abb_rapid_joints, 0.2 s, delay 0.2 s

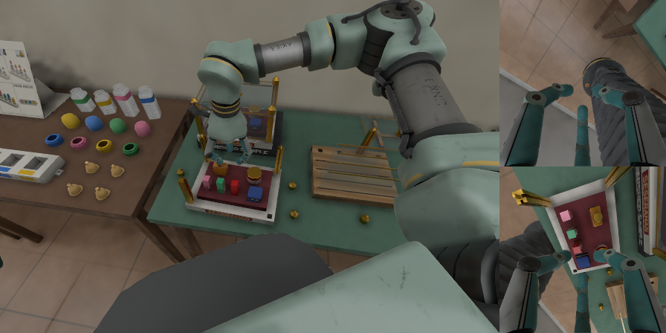R joints 101 29 -105 107 -111 92 -54, 468 -106 198, 1 2 -100, 22 -98 -2, 40, tips 0 -28 146, 24 14 147, -24 14 146. L joints 121 78 -106 138 -114 117 -27, 299 345 272, 0 0 -100, 67 -74 0, 34, tips 0 25 146, 21 -13 147, -22 -13 147. Torso joints 406. Base. Camera 94 -25 634, 58 -21 -79, -34 -94 0
T_ROB_R: MoveAbsJ [101.0,29.2,-104.6,107.0,-111.0,92.0,-54.1], vmax, fine, tool0;
T_ROB_R: g_MoveTo 39.8;
T_ROB_R: Set_thumb [0.0,-28.2,146.2];
T_ROB_R: Set_index [23.9,13.8,146.8];
T_ROB_R: Set_middle [-24.3,13.8,146.5];
T_ROB_L: MoveAbsJ [121.0,78.4,-105.7,138.2,-114.1,116.8,-27.1], vmax, fine, tool0;
T_ROB_L: g_MoveTo 34.2;
T_ROB_L: Set_thumb [0.0,25.2,146.3];
T_ROB_L: Set_index [21.5,-12.6,146.8];
T_ROB_L: Set_middle [-21.8,-12.9,146.7];
Set_torso [405.6];
Set_base [0.0,0.0,0.0];

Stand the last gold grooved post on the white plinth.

T_ROB_R: MoveAbsJ [105.5,50.0,-110.8,110.6,-111.1,92.4,-73.0], vmax, fine, tool0;
T_ROB_R: g_MoveTo 39.6;
T_ROB_R: Set_thumb [0.0,-28.3,146.2];
T_ROB_R: Set_index [24.5,13.7,146.8];
T_ROB_R: Set_middle [-23.9,13.5,146.4];
T_ROB_L: Set_thumb [0.0,25.3,146.2];
T_ROB_L: Set_index [21.4,-12.6,146.9];
T_ROB_L: Set_middle [-21.7,-12.9,146.7];
Set_base [0.1,0.2,0.0];
